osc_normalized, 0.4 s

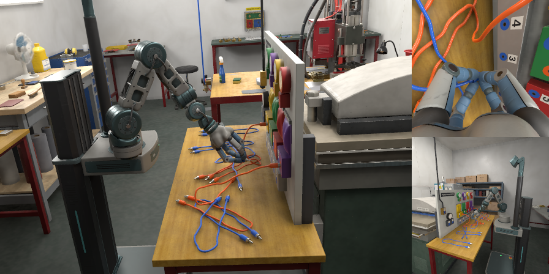R 543 -62 887, 67 -8 -74, 42 -77 47, 6, tips 0 -17 154, 7 0 156, 0 8 157, -18 0 154. Base. Camera 521 -1462 1522, -8 93 -36, 100 5 -7

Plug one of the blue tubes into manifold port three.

[0.368, 0.022, -0.050, -0.026, -0.074, 0.167, 1.00, 0.000, 0.000, 0.000, 0.000, 0.000, 0.000, 0.000, 0.000, 0.000, 0.000, 0.000, 0.000, 0.000, 0.000, 0.000]
